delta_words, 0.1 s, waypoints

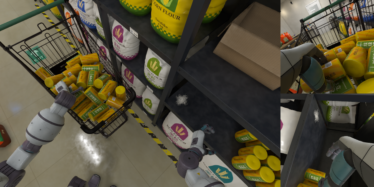R 394 804 126, 87 49 0, 1 -1 100, 81, tips 21 7 153, 30 108 154, 6 109 154. L -480 902 476, -8 96 27, 74 24 -63, 52, tips 22 -22 153, 30 -93 155, 6 -94 154. Base. Camera 1675, 1 89 46, 100 -2 0

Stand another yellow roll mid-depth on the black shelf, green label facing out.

R left 77 up 36 away 42 tipaway 3 ccw 5 tipleft 6 open 1t500499500i500500500m500499500 L right 1 up 32 near 3 tipaway 0 close 15t502477495i500514498m500508498 B500500500
